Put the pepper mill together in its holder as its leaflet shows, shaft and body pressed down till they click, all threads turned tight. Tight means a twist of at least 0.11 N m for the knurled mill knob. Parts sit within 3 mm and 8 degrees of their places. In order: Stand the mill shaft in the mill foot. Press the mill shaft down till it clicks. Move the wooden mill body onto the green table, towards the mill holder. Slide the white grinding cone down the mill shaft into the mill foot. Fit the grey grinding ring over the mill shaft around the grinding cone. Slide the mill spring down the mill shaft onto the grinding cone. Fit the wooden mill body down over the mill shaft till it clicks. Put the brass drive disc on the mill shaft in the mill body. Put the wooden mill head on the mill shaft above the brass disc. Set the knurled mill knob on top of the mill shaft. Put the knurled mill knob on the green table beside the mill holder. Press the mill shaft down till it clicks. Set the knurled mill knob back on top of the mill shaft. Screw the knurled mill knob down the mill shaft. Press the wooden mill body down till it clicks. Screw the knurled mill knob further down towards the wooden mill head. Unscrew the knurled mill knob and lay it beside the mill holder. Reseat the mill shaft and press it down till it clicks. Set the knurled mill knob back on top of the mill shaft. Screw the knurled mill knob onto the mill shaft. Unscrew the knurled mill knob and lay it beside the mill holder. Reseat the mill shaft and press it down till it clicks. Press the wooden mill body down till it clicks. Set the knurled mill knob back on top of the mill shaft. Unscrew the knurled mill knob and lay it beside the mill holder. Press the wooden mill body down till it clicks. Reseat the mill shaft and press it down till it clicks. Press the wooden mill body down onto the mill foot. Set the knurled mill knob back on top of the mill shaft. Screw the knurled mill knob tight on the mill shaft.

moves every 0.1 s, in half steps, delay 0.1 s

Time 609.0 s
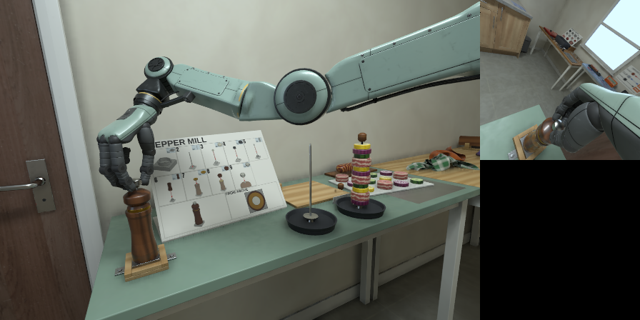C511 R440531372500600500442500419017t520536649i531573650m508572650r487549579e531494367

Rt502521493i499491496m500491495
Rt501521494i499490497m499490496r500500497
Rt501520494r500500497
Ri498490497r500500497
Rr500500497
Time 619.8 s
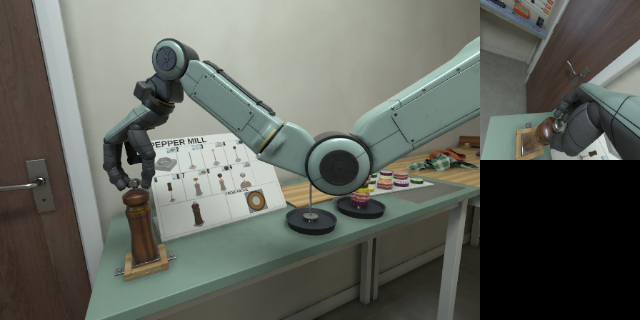C511 R441532372501600501402500520034t520530648i531583650m508583650r487548579e539523351

R500498500496420501500
R500500503496426501500
R500500503497428500500
R500500500497436500500
R500498500497448500500
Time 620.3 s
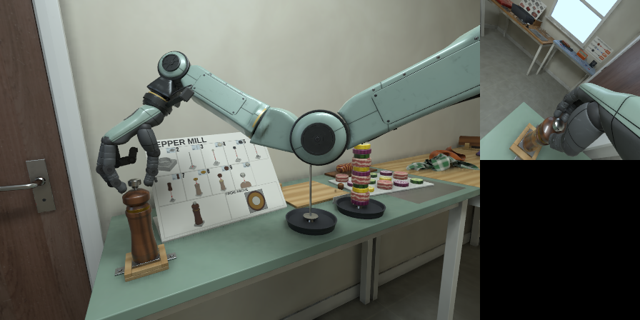C511 R440532372500600501419500442034t520530648i531583650m508583650r487548579e535507364

R500498500499454498500
R500498500499466498500
hold
R501500502500498500500
hold
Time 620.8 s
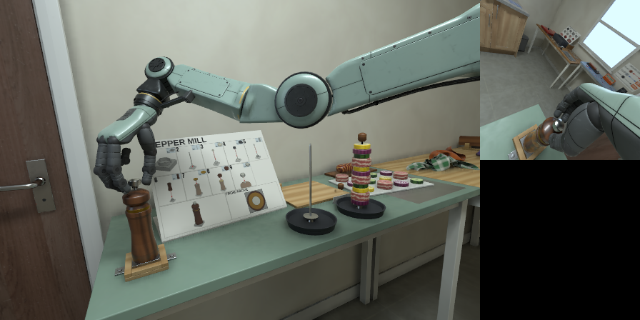C511 R440532372500600500440500420034t520530648i531583650m508583650r487548579e531496367

hold
hold
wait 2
R500486500t500496500i500503500m500503500
R500472500t500493500i500507500m500507500
R503466503t500490500i500510500m500510500
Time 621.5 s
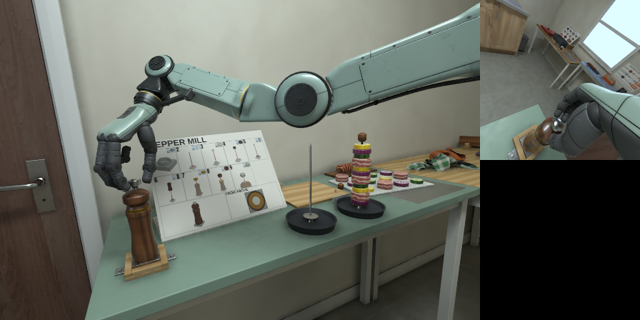C511 R440529372500600500439500420040t520527649i531585650m508586650r487548579e531495367

R504468507t500489500i500511500m500511500
R508478519t500490500i500510500m500509500
R512488529
R514496535
R515502532
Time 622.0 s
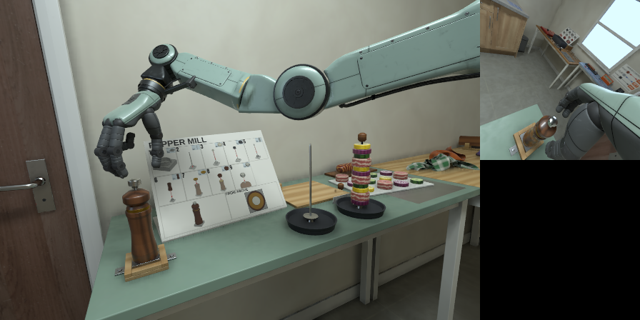C511 R443523378500600500439500420065t519514649i531599650m508598650r487548579e532492371

R511506522
R505508512
R501506504
R500504500
hold
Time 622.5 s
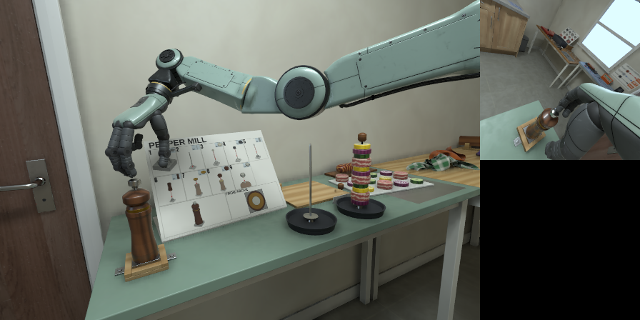C511 R444525381500600500439500420066t519514649i531599650m508598650r487548579e533492372

hold
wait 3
R500502500
R500504500
R501506502
hold
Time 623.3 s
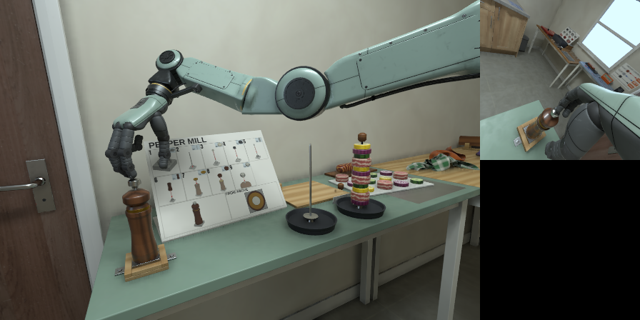C511 R444526381500600500439500420066t519514649i531599650m508598650r487548579e533492372

R500504500
hold
Ri499499499
hold
R500504500
hold
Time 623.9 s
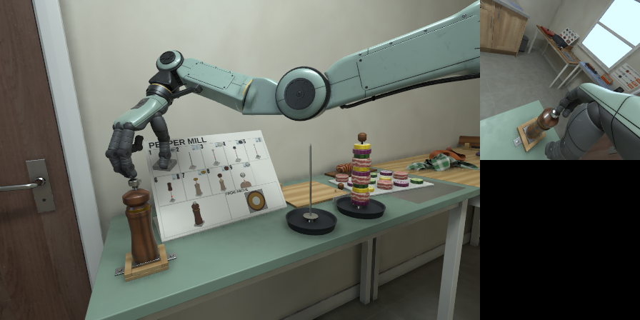C511 R444526381500600500439500420066t520513648i530598649m508598650r487548579e533493372

hold
R500504500i500500501
hold
R500506500
R497506500
Ri501500500
hold
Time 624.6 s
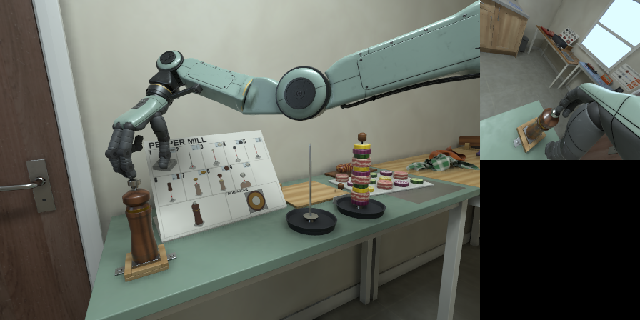C511 R444526381500600499439499420066t520513648i531599650m508598650r487548579e533492372

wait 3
R500508500
hold
R500510500
hold
R498510501i499499500
hold
hold
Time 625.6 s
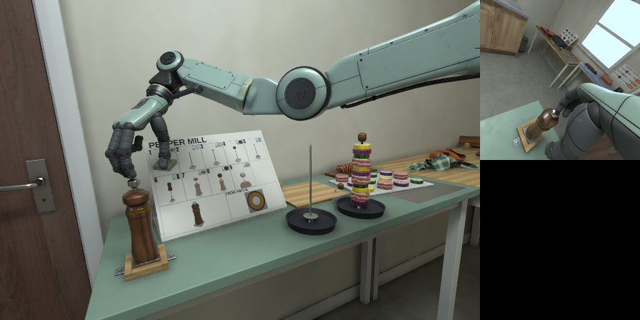C511 R444526381500600499439499420066t520513648i531599650m508598650r487548579e533492372

Ri500499501
hold
hold
R501512502
hold
R500514503
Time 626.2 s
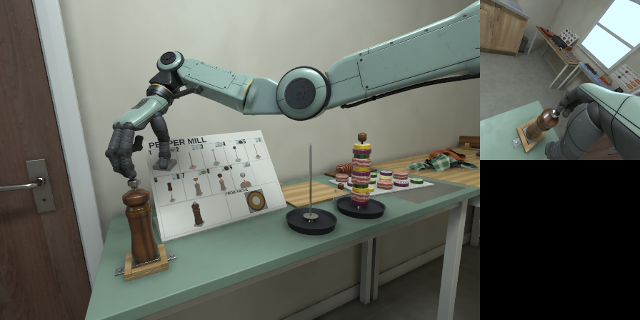C511 R444526381499600499439499420066t520513648i531599650m508598650r487548579e533493373

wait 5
Ri500499499
hold
hold
hold
R498514501
Ri500500501
